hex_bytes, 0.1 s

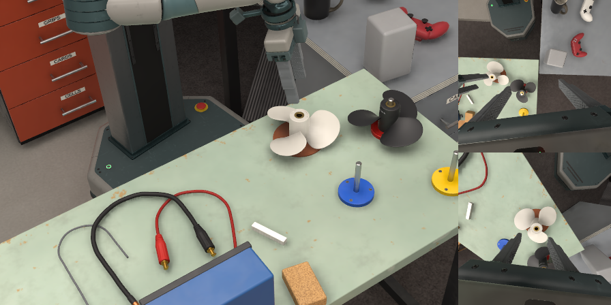R 79 1023 1190, 18 98 -4, 25 -1 97, 70. L 277 853 1367, 0 100 0, 74 0 67, 128. Camera 1986, -4 71 70, 100 6 0

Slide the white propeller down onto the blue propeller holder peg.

81180685E7F07D2785740800800800800800800000
